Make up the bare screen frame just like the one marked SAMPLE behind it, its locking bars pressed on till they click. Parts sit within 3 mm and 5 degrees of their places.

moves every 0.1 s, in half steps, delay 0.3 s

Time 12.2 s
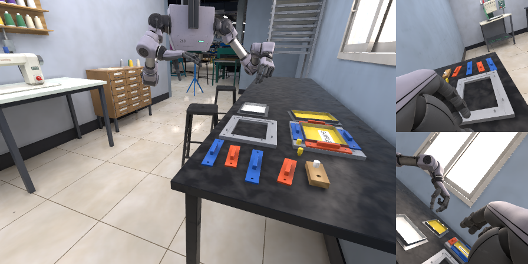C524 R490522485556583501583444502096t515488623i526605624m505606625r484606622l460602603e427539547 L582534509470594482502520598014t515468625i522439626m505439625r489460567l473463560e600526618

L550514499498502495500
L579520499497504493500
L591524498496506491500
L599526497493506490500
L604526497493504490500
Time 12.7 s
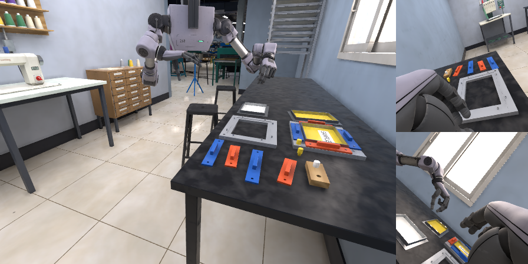C524 R490522485556583501583444502096t515488623i526605624m505606625r484606622l460602603e426539547 L585535509471594482503520598014t515468625i522439626m505439625r489460567l473463560e605521620

L602524498495504489500
L604526497495504489500
L599526497495506489500
L599526497495506489500
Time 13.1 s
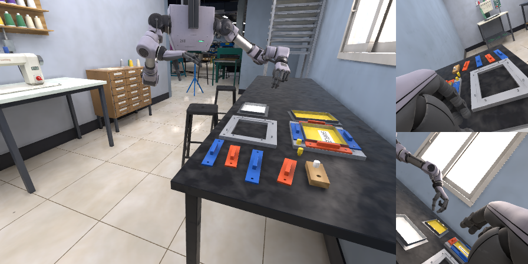C524 R490522485556583501583444502096t515488623i526605624m505606625r484606622l460602603e427539547 L607541509477595479509524597014t515468625i522439626m505439625r489460567l473463560e615507624

L601526496495506489500
L604526497495504489500
L604526497494504487500
L598526497495506489500
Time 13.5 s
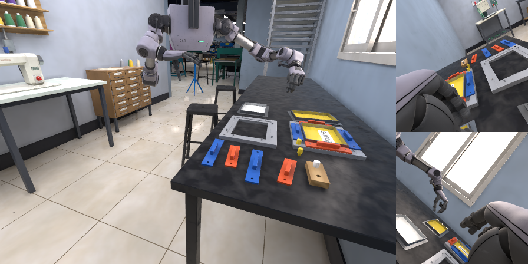C524 R490522485556583501583444502096t515488623i526605624m505606625r484606622l460602603e427539547 L629546508483596476515526595014t515468625i522439626m505439625r489460567l473463560e617504620

L584532497496504491500
L566536496497504493500
L539536500499502494500
L516530502
